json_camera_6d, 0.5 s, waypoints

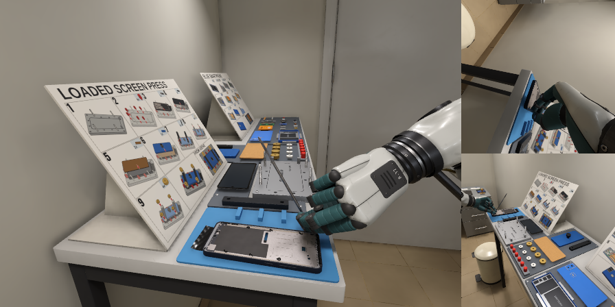R 119 99 360, -61 44 65, -60 28 -75, 0, tips 14 41 124, 22 52 125, 6 53 125, -10 43 56, -22 42 51. Base. Camera 240, -6 -95 -31
{"arm": {"position": [0.119, 0.099, 0.360], "rotation": [0.514, 0.852, -0.096, -0.599, 0.277, -0.752], "gripper": 0.000, "thumb": [0.014, 0.041, 0.124], "index": [0.022, 0.052, 0.125], "middle": [0.006, 0.053, 0.125], "ring": [-0.010, 0.043, 0.056], "little": [-0.022, 0.042, 0.051]}, "base": [0.000, 0.000, 0.000]}

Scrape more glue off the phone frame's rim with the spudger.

{"arm": {"position": [0.124, 0.102, 0.357], "rotation": [0.437, 0.882, -0.177, -0.741, 0.241, -0.627], "gripper": 0.000, "thumb": [0.016, 0.055, 0.119], "index": [0.021, 0.043, 0.122], "middle": [0.006, 0.046, 0.121], "ring": [-0.010, 0.043, 0.056], "little": [-0.021, 0.042, 0.051]}, "base": [0.000, 0.000, 0.000]}
